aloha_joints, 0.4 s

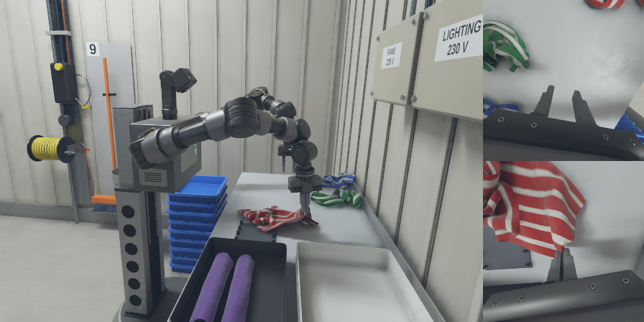R joints 115 14 -125 77 -65 26 49, 631 -182 112, 7 1 -100, 97 24 7, 3. L joints 119 23 -118 94 -73 25 69, 560 213 142, 0 0 -100, -100 -3 0, 36. Torso joints 625. Base. Camera 580 -1249 558, -17 95 -25, 98 17 1
[2.071, 0.408, -2.052, 1.632, -1.272, 0.438, 1.212, 0.33, 1.999, 0.237, -2.173, 1.342, -1.135, 0.452, 0.854, 0.02, 0.625, 0.000, 0.000, 0.000]

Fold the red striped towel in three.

[2.072, 0.408, -2.052, 1.632, -1.272, 0.439, 1.212, 0.33, 2.012, 0.311, -2.197, 1.303, -1.139, 0.436, 0.721, 0.04, 0.624, 0.000, 0.000, 0.000]
